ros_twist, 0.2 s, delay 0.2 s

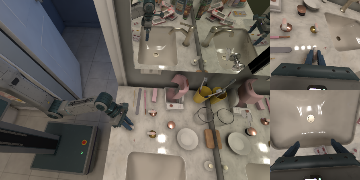R 724 -240 69, 0 0 -100, 0 -100 0, 110. L 664 113 33, 59 -35 -73, -22 -94 26, 15. Camera 726 -31 755, -7 45 -89, 100 9 -3

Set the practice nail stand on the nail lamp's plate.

right_twist: {linear: {x: 0.000, y: 0.000, z: 0.000}, angular: {x: 0.00, y: 0.00, z: 0.00}}
right_gripper: {position: 0.110}
left_twist: {linear: {x: 0.098, y: 0.124, z: 0.092}, angular: {x: 0.00, y: 0.00, z: 0.46}}
left_gripper: {position: 0.009}
